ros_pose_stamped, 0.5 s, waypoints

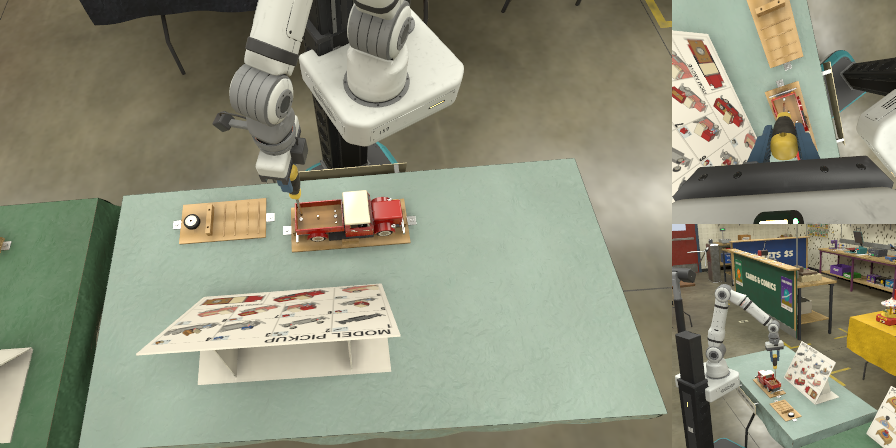R 269 -325 256, 1 -1 -100, -78 62 -1, 31. Base. Camera 658 -393 892, -37 14 -92, 48 88 -6
pose: {position: {x: 0.2690, y: -0.3246, z: 0.2561}, orientation: {x: -0.435, y: 0.901, z: -0.004, w: 0.002}}
gripper: {position: 0.0310}
base: {forward: 0.0000, left: 0.0000, turn_left: 0.000}

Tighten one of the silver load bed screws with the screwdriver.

pose: {position: {x: 0.2660, y: -0.3282, z: 0.2389}, orientation: {x: -0.434, y: 0.901, z: -0.004, w: 0.002}}
gripper: {position: 0.0218}
base: {forward: -0.0009, left: 0.0000, turn_left: 0.000}
